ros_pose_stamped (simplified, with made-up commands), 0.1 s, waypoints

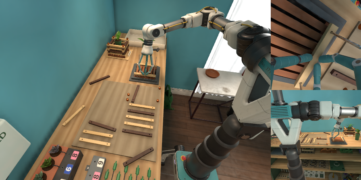R 458 -426 57, 1 30 -95, 7 95 30, 13, tips 0 -15 198, 9 8 198, -8 8 198. Base. Camera 461 407 721, 5 -70 -71, -99 -10 3
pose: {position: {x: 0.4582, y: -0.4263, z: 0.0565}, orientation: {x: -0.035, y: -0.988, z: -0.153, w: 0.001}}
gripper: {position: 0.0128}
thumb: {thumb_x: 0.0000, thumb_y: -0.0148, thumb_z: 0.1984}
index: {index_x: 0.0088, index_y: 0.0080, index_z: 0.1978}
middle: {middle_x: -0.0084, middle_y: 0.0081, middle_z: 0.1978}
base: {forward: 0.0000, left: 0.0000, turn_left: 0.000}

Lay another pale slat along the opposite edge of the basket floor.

pose: {position: {x: 0.4582, y: -0.4263, z: 0.0538}, orientation: {x: -0.035, y: -0.988, z: -0.149, w: 0.003}}
gripper: {position: 0.0012}
thumb: {thumb_x: 0.0000, thumb_y: -0.0104, thumb_z: 0.1972}
index: {index_x: 0.0073, index_y: 0.0046, index_z: 0.1969}
middle: {middle_x: -0.0068, middle_y: 0.0045, middle_z: 0.1968}
base: {forward: 0.0000, left: 0.0001, turn_left: 0.000}
